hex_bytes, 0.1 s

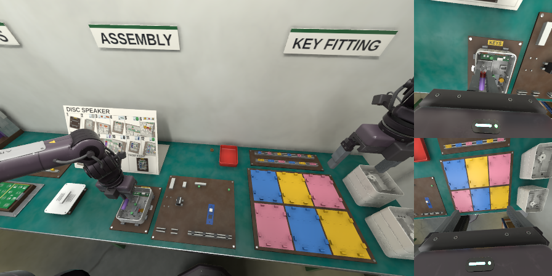R 393 342 237, 0 100 0, 99 0 -11, 110. L -305 583 262, 0 100 0, 100 0 -9, 13. Base. Camera 647, 0 71 70, 100 0 0

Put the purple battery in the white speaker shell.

8008008008008008000007FF7FF837800800800E96800800800
